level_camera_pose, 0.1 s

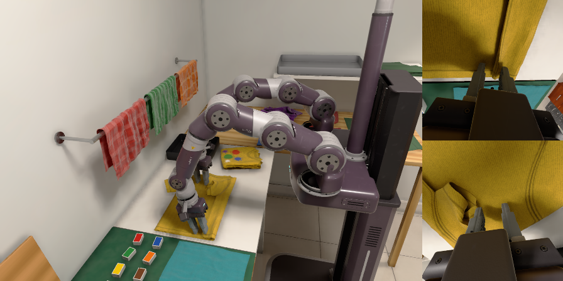R -77 776 1067, 6 100 -3, -88 7 48, 32. L -76 778 779, 24 97 -7, 93 -25 -26, 27. Base. Camera 1565, -2 48 88, 100 5 0
R481694517506600497412507548032 L481695445524597493593475474027 B500500500

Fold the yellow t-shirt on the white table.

R478693518504600498412505548032 L478694445519598495594481473027
